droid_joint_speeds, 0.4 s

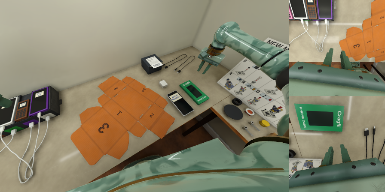R joints 74 65 -59 78 115 -113 -71, 525 -495 859, 0 0 -100, 88 47 0, 24. L joints 146 70 -116 120 149 -118 88, 411 330 1035, 1 0 -100, 0 -100 0, 25. Torso joints 243. Base. Camera 176 -20 1265, 54 -16 -83, -28 -96 0

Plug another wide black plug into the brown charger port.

[-0.13, -0.08, 0.00, -0.09, -0.16, 0.20, -0.12, 0.78, 0.00, 0.00, 0.00, 0.00, 0.00, 0.00, 0.00, 0.78, 0.000, 0.000, 0.000, 0.000]
